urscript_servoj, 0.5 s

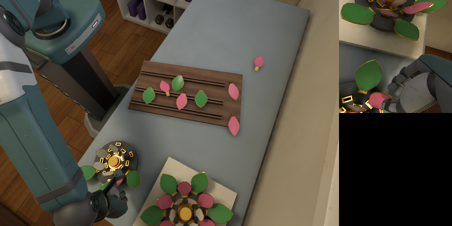R joints 39 63 62 56 -7, 531 -369 108, -51 31 -80, 68 -42 -60, 17, tips 15 30 125, 21 63 126, 4 63 125. Torso joints 686. Base. Camera 701 -266 710, -21 32 -92, 89 46 -4
servoj([0.6830, 1.0948, 1.0737, 0.9697, -0.1308])
rq_move(209)
set_thumb([0.015, 0.030, 0.125])
set_index([0.021, 0.063, 0.126])
set_middle([0.004, 0.063, 0.125])
set_torso([0.686])
set_base([0.000, 0.000, 0.0000])

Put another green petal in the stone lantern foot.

servoj([0.6480, 0.7125, 1.6033, 0.7261, -0.0620])
rq_move(207)
